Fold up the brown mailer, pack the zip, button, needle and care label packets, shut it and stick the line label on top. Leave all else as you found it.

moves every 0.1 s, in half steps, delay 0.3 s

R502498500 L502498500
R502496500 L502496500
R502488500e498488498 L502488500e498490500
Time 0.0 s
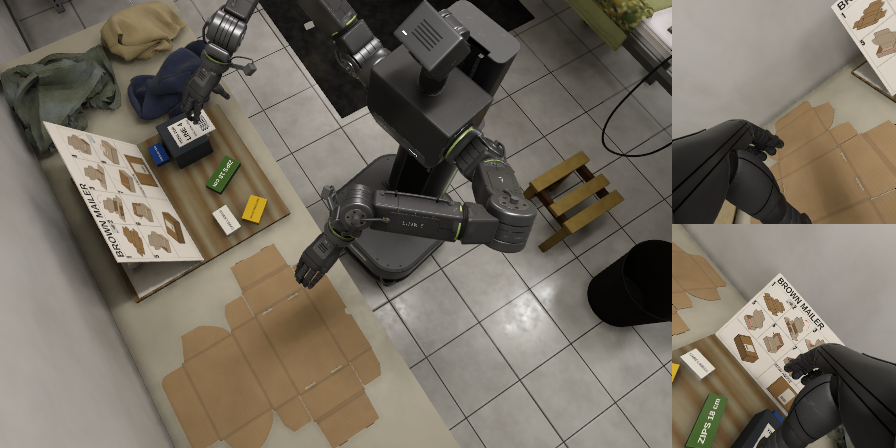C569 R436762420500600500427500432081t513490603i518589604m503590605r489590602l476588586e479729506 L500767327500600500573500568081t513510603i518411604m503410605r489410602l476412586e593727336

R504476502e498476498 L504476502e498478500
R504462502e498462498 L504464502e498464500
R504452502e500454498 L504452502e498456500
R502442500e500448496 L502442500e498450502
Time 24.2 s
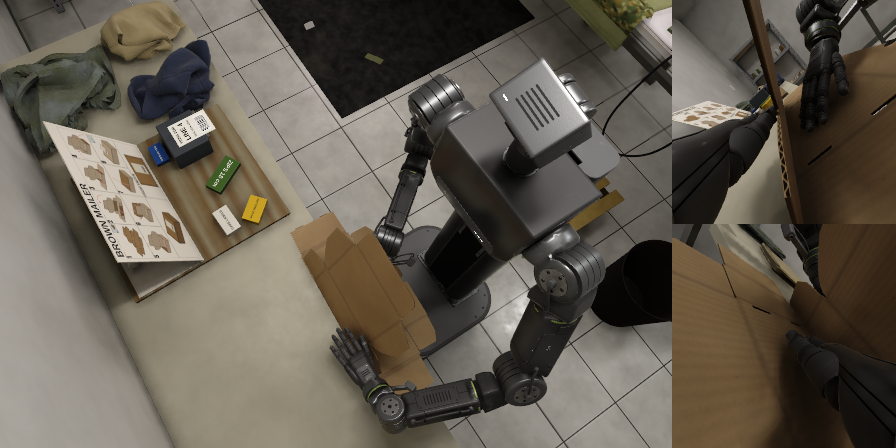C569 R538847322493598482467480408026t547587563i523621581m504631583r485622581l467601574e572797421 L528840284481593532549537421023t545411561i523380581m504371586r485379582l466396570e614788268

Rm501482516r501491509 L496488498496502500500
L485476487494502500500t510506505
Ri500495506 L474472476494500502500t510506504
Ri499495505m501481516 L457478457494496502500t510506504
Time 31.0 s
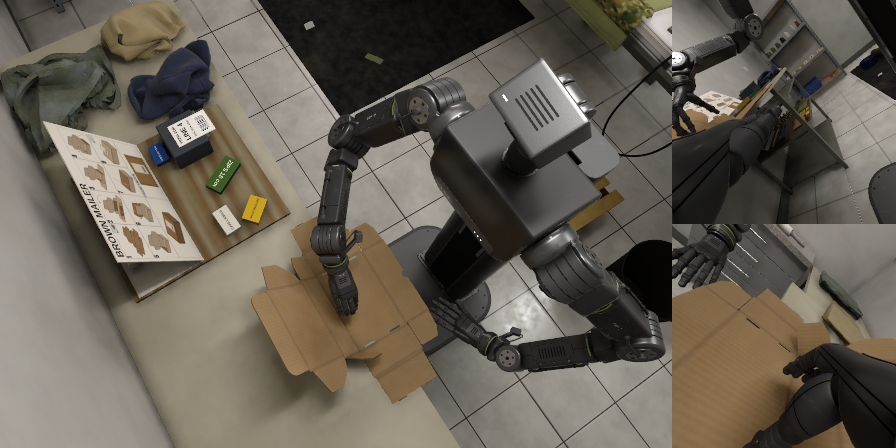C569 R520826323500600500540500408081t517491604i517585605m504590605r490591602l475590585e521787416 L598857310472593525569537438025t546413563i523380581m504371585r485379582l466397572e674772288

hold
Le500506526
hold
hold
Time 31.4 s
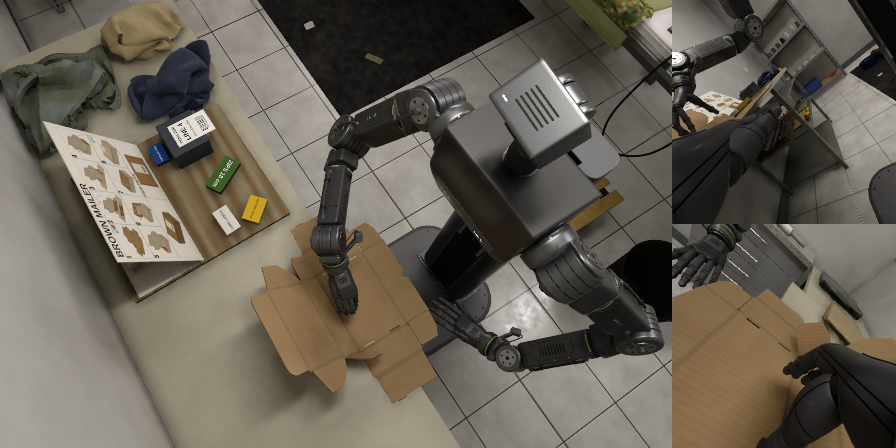C569 R520826323500600500540500408081t513489603i517585605m504590605r489590602l476588586e521787416 L597857310472593525569538438025t546413563i523380581m504371585r485379582l466397572e675774295

hold
R513514491500496500500t500501500i500502499m499498500r500499500l500499501
R523528483500492500500m500499500r500498500
R527538480500490500500r500499500
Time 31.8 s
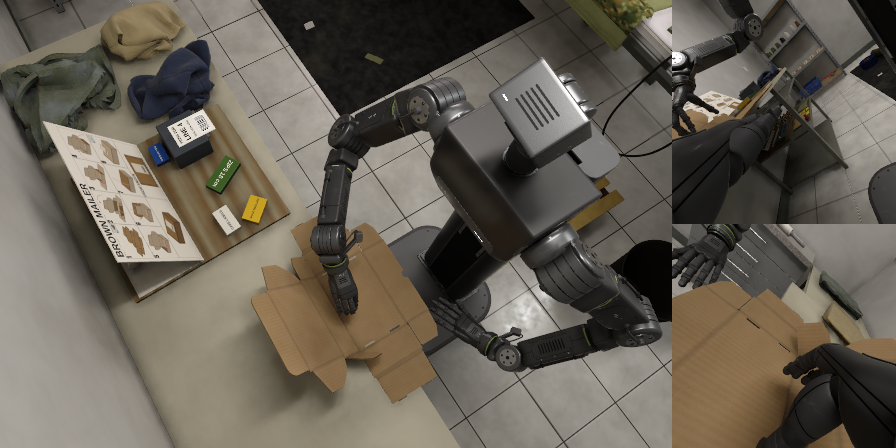C569 R520826323500600500540500408081t513489603i517585605m504590605r489590602l476588586e522787416 L598857310472593525569537438025t546413563i523380581m504371585r485379582l466397572e674774296

R525542484500492500500
R514542493502496502500i501504499
R504542502504498504500e514512493 L493498508500498500500
R495538510506500506500 L454496529500490498500
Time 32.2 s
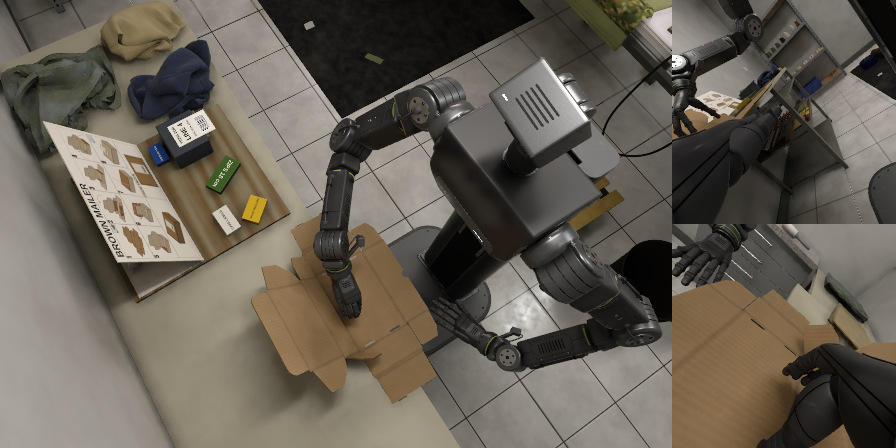C569 R523831321500600500544500410081t513490603i517584606m504589605r489588602l476587586e523789413 L598857310472593525569537438025t546413563i523380581m504371585r485379582l466397572e674774296

R493534512506500504500 L414492552498480498500
R493526512506500504500m499499501 L412478554496476496500
L435458540496476496500
R496522506m499495504 L464434522496478494500
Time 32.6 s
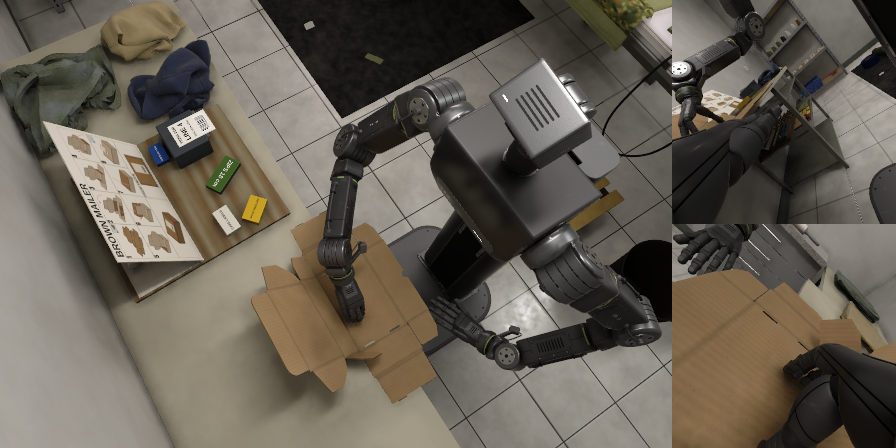C569 R524837321498600501545502411081t513490603i518588605m504591603r489589602l476587586e525790412 L591857314472593523573536442025t546413563i523380581m504371585r485379582l467397572e673777298

Ri499498501m498493505 L477416511496482494500
Ri499497501m498492505 L474414498494482494500l500499498
Rm498491505 L467426490494482496500e513492553
R498524504512500503500 L455444481496480496500l499497497e494512566
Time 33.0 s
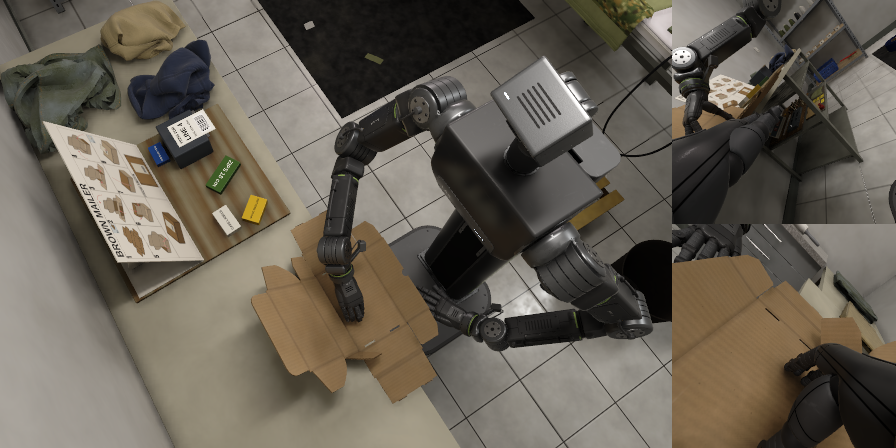C569 R524837321498600500545501411081t513490603i518590604m505593602r489589602l476587586e525790413 L583849319473595518581532451025t546413563i523380581m504371585r485379582l466398573e675775301

Ri500498501m498489505 L447460477496480494500l498495495
L444476474497478492500l497495495
Rm498488504 L444492474497478492500l496496495
R496524504m498487504 L448506475497482490500r499499500l496496494
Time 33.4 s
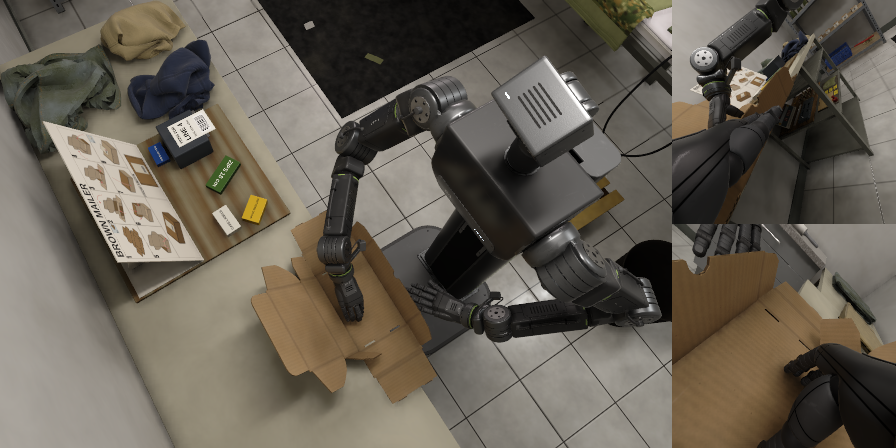C569 R524837321498600499545500411081t513490603i517588605m504593604r489589602l476587586e525790413 L577837318475596512587528459025t546413563i523380581m504371585r485379582l469400576e675776311

Ri501500500m498486504 L452514475497486488500r497498499l496497495
L457522477495492482500r496498498l499499499e447540515
Ri501501500m499485504 L463526478495494480500r496498497l501501502e448538497
Ri500501500m499484504 L473522482495496482500r495499498e463528490
